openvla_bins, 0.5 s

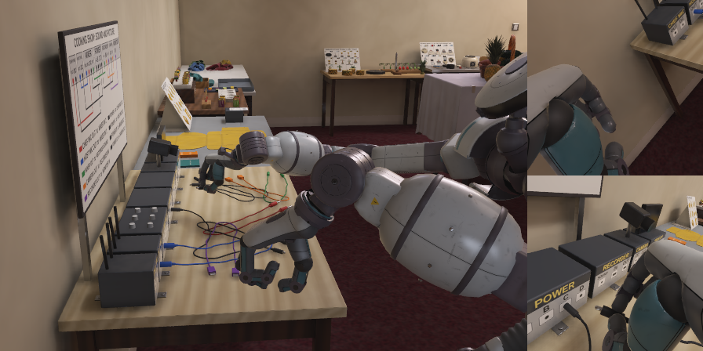R -195 45 1816, -44 85 29, -44 -48 76, 0, tips 25 43 132, 27 68 135, 9 56 78. L 15 197 938, 0 95 30, 96 8 -28, 6, tips 24 -39 133, 26 -77 135, 9 -54 93. Base. Camera 702, 0 -95 -30

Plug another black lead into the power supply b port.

110 163 124 147 182 156 0 128 128 128 128 128 128 128 128 128 128 128 128 128 128 128 12 128 128 128 128 128 128 128 128 128 128 128 128
